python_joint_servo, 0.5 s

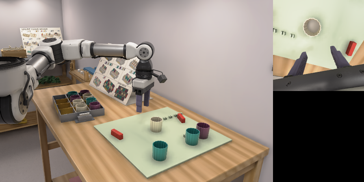R joints -60 101 86 103 78 91 15, 729 68 103, -1 0 -100, -85 -52 1, 62. Torso joints 578. Base. Camera 218 -647 467, 53 79 -32, 84 -55 3
arm.servo_j([-1.054, 1.769, 1.501, 1.800, 1.358, 1.596, 0.265])
arm.gripper.move(0.062)
torso.move(0.578)
base.move(0.000, 0.000, 0.000)

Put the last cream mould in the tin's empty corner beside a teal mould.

arm.servo_j([-0.895, 1.747, 1.554, 1.703, 1.397, 1.565, 0.234])
